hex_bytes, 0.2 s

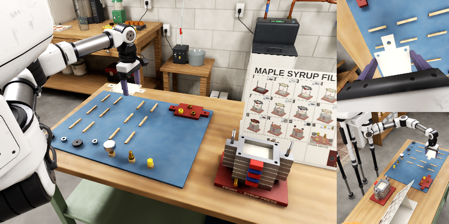R -169 440 828, -1 100 1, -37 1 -93, 89. Base. Camera 567, -2 57 82, 100 3 0

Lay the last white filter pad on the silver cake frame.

A248C7773800800800448800800800
